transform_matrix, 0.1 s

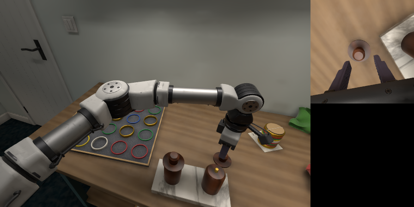R 685 -444 73, 1 0 -100, -96 28 0, 50. Base. Camera 285 -335 538, 75 29 -60, 34 -94 -2
matrix: -0.282 -0.959 0.005 0.685 -0.959 0.282 0.002 -0.444 -0.004 -0.004 -1.000 0.073; gripper: 0.050
base: 0.000 0.000 0.000

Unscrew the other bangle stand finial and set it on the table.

matrix: -0.682 -0.731 0.007 0.666 -0.731 0.682 0.000 -0.422 -0.005 -0.005 -1.000 0.118
